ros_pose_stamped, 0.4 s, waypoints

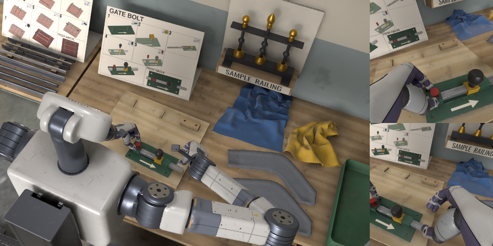R 407 -171 124, 1 47 -88, 100 -1 0, 35, tips 15 22 124, 24 72 125, 7 72 125, -10 40 66, -21 40 59. L 419 21 58, 0 -47 -88, -100 1 0, 3, tips 15 -33 124, 16 -58 126, 6 -45 63, -10 -42 56, -22 -41 52. Base. Camera -415 -456 1565, 55 19 -82, 41 -91 6
right_pose: {position: {x: 0.4072, y: -0.1708, z: 0.1245}, orientation: {x: -0.688, y: -0.685, z: -0.173, w: 0.169}}
right_gripper: {position: 0.0350}
right_thumb: {thumb_x: 0.0147, thumb_y: 0.0218, thumb_z: 0.1242}
right_index: {index_x: 0.0236, index_y: 0.0718, index_z: 0.1253}
right_middle: {middle_x: 0.0067, middle_y: 0.0717, middle_z: 0.1251}
right_ring: {ring_x: -0.0098, ring_y: 0.0401, ring_z: 0.0662}
right_little: {little_x: -0.0212, little_y: 0.0395, little_z: 0.0592}
left_pose: {position: {x: 0.4190, y: 0.0215, z: 0.0584}, orientation: {x: 0.684, y: -0.689, z: 0.169, w: 0.171}}
left_gripper: {position: 0.0032}
left_thumb: {thumb_x: 0.0151, thumb_y: -0.0331, thumb_z: 0.1244}
left_index: {index_x: 0.0157, index_y: -0.0577, index_z: 0.1260}
left_middle: {middle_x: 0.0064, middle_y: -0.0450, middle_z: 0.0633}
left_ring: {ring_x: -0.0104, ring_y: -0.0419, ring_z: 0.0564}
left_little: {little_x: -0.0218, little_y: -0.0412, little_z: 0.0517}
base: {forward: 0.0000, left: 0.0000, turn_left: 0.000}

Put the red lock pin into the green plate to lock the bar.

right_pose: {position: {x: 0.4075, y: -0.1706, z: 0.1244}, orientation: {x: -0.688, y: -0.685, z: -0.173, w: 0.170}}
right_gripper: {position: 0.0353}
right_thumb: {thumb_x: 0.0147, thumb_y: 0.0211, thumb_z: 0.1242}
right_middle: {middle_x: 0.0067, middle_y: 0.0716, middle_z: 0.1252}
right_ring: {ring_x: -0.0099, ring_y: 0.0404, ring_z: 0.0660}
right_little: {little_x: -0.0218, little_y: 0.0396, little_z: 0.0586}
left_pose: {position: {x: 0.4191, y: 0.0212, z: 0.0579}, orientation: {x: 0.684, y: -0.689, z: 0.169, w: 0.171}}
left_gripper: {position: 0.0214}
left_thumb: {thumb_x: 0.0150, thumb_y: -0.0218, thumb_z: 0.1245}
left_index: {index_x: 0.0148, index_y: -0.0710, index_z: 0.1248}
left_middle: {middle_x: 0.0064, middle_y: -0.0460, middle_z: 0.0673}
left_ring: {ring_x: -0.0104, ring_y: -0.0409, ring_z: 0.0584}
left_little: {little_x: -0.0218, little_y: -0.0402, little_z: 0.0556}
base: {forward: 0.0000, left: -0.0002, turn_left: 0.000}
